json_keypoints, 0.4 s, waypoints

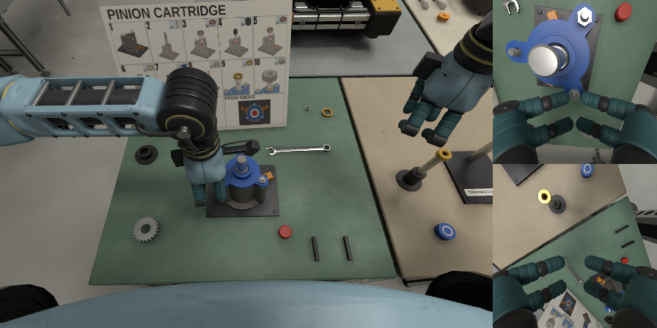R 371 -296 216, 1 0 -100, -86 51 0, 22, tips 19 -19 109, 19 19 109, -19 19 109, -19 -19 109. L 325 61 106, 0 0 -100, -99 -11 0, 12, tips 19 14 109, 19 -14 109, -19 -9 107, -19 9 107. Base. Camera 119 -3 543, 49 -1 -87, -3 -100 0
{"right": {"points": [370.7, -296.2, 336.4, 389.3, -306.3, 216.4, 353.5, -284.9, 216.4], "thumb": [18.7, -18.8, 108.9], "index": [18.6, 19.1, 109.3], "middle": [-18.6, 19.1, 109.3], "ring": [-18.6, -18.9, 109.3]}, "left": {"points": [325.6, 60.7, 225.7, 309.8, 58.9, 105.7, 341.2, 62.2, 105.6], "thumb": [18.6, 14.1, 108.8], "index": [18.6, -13.7, 109.1], "middle": [-18.6, -9.3, 106.7], "ring": [-18.6, 9.3, 107.1]}, "base": [0.0, 0.0, 0.000]}

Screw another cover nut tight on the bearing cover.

{"right": {"points": [371.0, -296.0, 336.0, 389.2, -306.8, 216.1, 353.9, -285.5, 215.9], "thumb": [18.6, -18.8, 109.5], "index": [18.6, 19.0, 109.4], "middle": [-18.6, 19.0, 109.4], "ring": [-18.6, -18.8, 109.4]}, "left": {"points": [311.3, 49.6, 225.7, 304.6, 34.9, 105.7, 318.1, 64.3, 105.7], "thumb": [18.6, 14.8, 108.9], "index": [18.6, -14.2, 109.0], "middle": [-18.6, -13.3, 108.2], "ring": [-18.6, 12.8, 107.7]}, "base": [0.3, 0.0, 0.000]}
